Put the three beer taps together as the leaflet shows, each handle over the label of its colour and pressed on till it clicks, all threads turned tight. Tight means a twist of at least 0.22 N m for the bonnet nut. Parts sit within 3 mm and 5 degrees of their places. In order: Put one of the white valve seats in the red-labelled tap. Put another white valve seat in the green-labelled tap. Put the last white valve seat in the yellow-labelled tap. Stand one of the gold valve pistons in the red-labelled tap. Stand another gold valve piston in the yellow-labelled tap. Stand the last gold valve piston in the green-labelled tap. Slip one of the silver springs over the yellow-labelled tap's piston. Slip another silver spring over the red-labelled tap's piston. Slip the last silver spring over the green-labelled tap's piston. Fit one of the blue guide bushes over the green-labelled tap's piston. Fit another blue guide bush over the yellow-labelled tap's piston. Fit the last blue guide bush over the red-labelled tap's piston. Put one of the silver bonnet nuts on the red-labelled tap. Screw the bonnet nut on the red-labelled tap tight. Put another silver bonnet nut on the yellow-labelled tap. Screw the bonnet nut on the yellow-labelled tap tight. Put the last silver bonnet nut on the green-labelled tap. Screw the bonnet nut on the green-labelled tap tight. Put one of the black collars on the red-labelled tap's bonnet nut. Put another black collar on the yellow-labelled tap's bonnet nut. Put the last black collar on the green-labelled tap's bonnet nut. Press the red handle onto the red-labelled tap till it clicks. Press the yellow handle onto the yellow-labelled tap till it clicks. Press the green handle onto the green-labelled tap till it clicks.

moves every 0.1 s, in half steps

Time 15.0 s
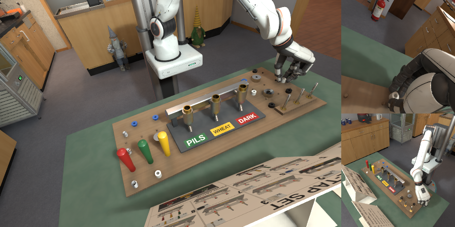C544 R616621414501600500600499509011t522549677i534581678m509581678r486559584l469558576e518502464

R493474497
R476464485
R455460473
R436454459
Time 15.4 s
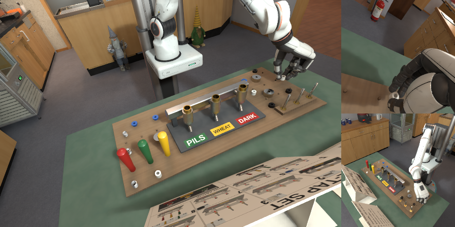C544 R611614411501600500600499509011t522549677i534581678m509581678r486559584l469558576e514499465

R424450451
R419448448
R417448448
R417450446
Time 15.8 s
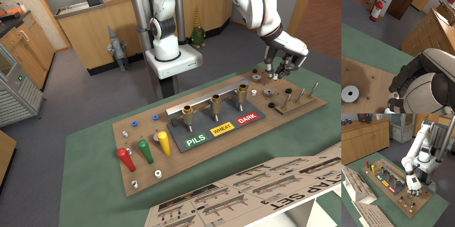C544 R597605401502600500600498509011t522549677i534581678m509581678r486559584l469558576e504495466

R419448446
R419448446
R419448446
R419450448
